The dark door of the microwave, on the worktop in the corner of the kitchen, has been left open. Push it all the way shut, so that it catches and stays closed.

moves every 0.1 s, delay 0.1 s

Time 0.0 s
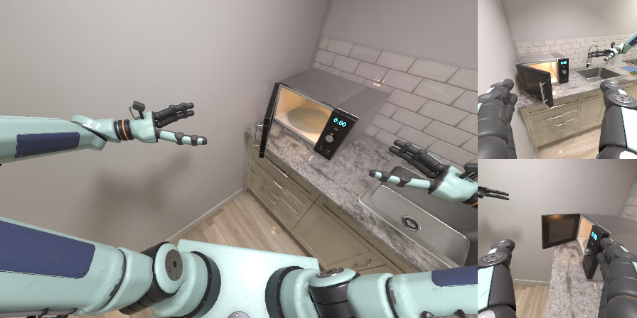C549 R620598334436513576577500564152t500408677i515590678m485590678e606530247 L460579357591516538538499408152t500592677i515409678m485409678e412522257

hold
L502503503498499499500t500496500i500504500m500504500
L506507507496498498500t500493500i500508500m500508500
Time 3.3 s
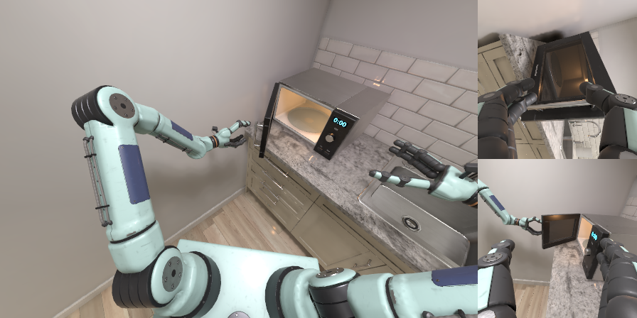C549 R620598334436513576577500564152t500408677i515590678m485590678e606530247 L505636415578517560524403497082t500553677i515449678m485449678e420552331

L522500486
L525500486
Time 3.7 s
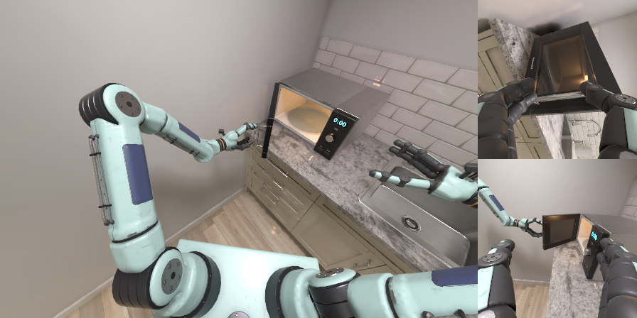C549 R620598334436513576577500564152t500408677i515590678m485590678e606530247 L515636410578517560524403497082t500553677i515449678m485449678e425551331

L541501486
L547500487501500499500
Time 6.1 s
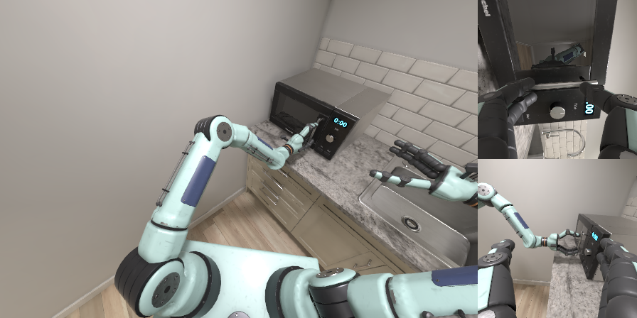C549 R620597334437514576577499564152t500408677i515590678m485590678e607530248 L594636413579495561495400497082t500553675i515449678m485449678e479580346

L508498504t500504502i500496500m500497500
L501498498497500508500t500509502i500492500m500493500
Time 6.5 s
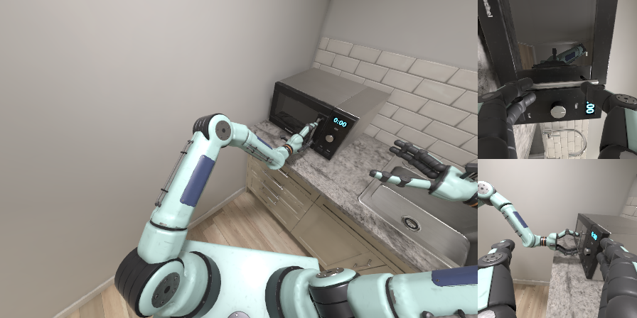C549 R620598334436513576577500564152t500408677i515590678m485590678e606530247 L591636411579500561501400498095t500560677i515442678m485443678e476575344

L463490470499500510500t500513499i500488500m500488500
L459489467499500510500t500510499i500490500m500488500
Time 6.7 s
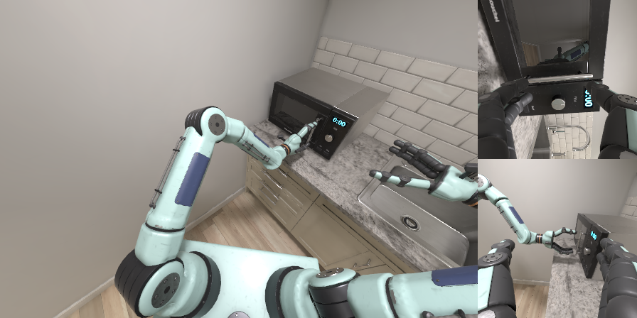C549 R620598334436513576576500564152t500408677i515590678m485590678e606530247 L584634405579505561507400499112t500570678i515434678m485436678e472566341

L461489467499500510500t500509499i500490500m500488500
L463488468500501509500t500509500i500490500m500489500
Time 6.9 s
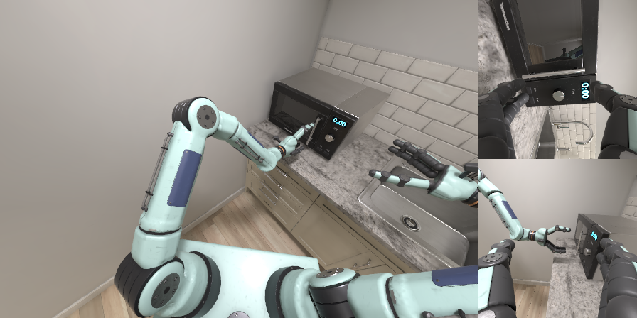C549 R620598334436513576576500565152t500408677i515590678m485590678e606530247 L578632399579510561513401499121t500574677i515430678m485430678e469561339

L470489473500501507500t500509500i500489500m500489500
L478492480500501505500t500507501i500489500m500489500
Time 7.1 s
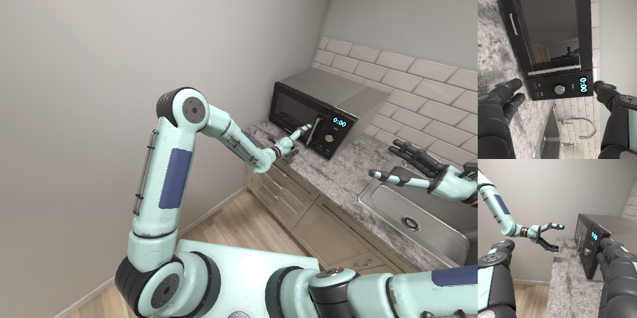C549 R620598334436513576576500565152t500408677i515590678m485590678e607530247 L569629392578515560520402499137t500581677i515421678m485422678e462550331

L487496488500500503500t500509500i500491500m500491500
L495498495500500502500t500505501i500492500m500492500
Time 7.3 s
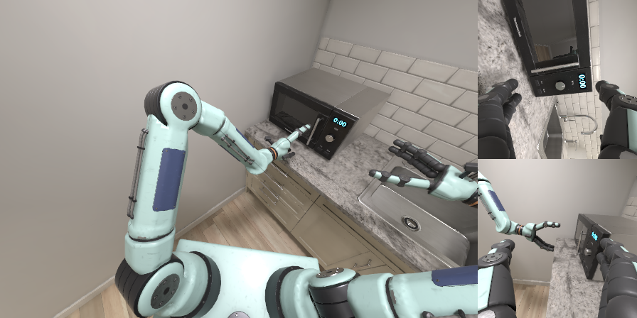C549 R620598334436513576576500564152t500408677i515590678m485590678e606530247 L567628389578517560522402499146t500585677i515416678m485416678e461548330

Lt500504500
Lt500503499
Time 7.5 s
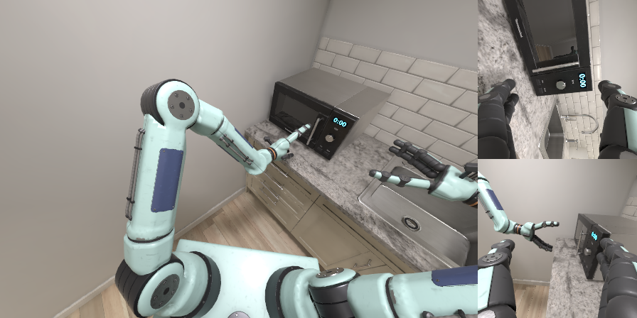C549 R620598334436513576577500564152t500408677i515590678m485590678e606530247 L566628388578518560523403499152t500589677i515410678m485410678e460546328

Lt500503499
hold
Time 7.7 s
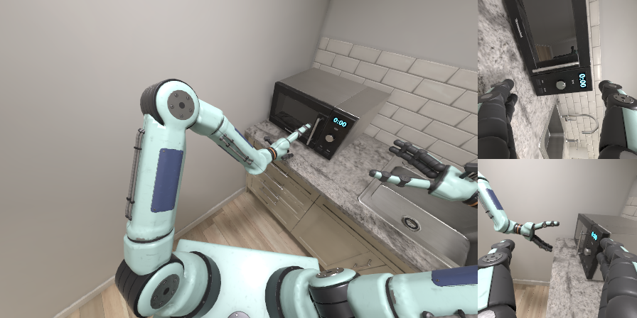C549 R620598334436513576577500564152t500408677i515590678m485590678e606530247 L566628388578518560523403499152t500590677i515409678m485410678e460546328

hold
hold
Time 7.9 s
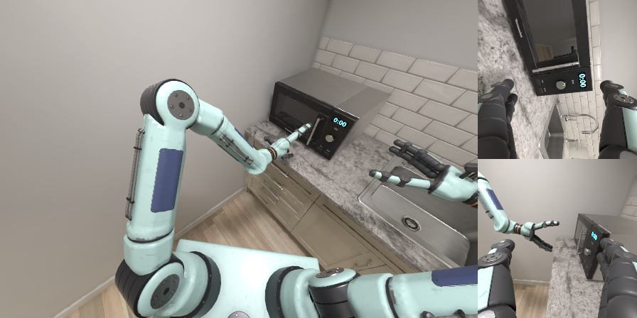C549 R620598334436513576577500564152t500408677i515590678m485590678e606530247 L566628388578518560523403499152t500592676i515409678m485410678e460546328

hold
hold
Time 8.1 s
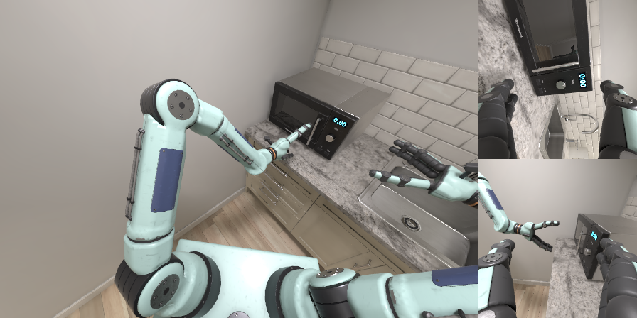C549 R620598334436513576577500564152t500408677i515590678m485590678e606530247 L566628388578518560523403499152t500592676i515409678m485410678e460546328

hold
hold
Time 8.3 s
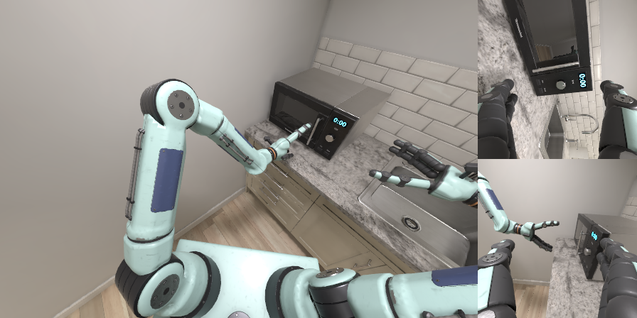C549 R620598334436513576577500564152t500408677i515590678m485590678e606530247 L566628388578518560523403499152t500592676i515409678m485410678e460546328

hold
hold
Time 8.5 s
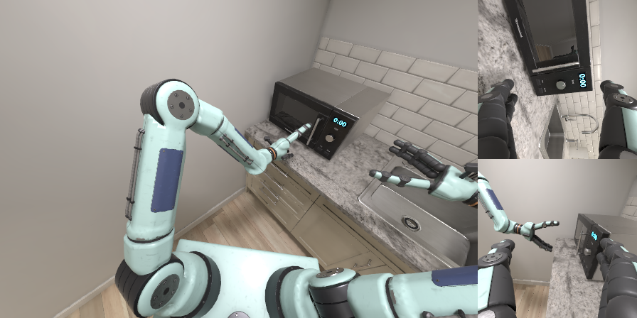C549 R620598334436513576577500564152t500408677i515590678m485590678e606530247 L566628388578518560523403499152t500592676i515409678m485410678e460546328

done
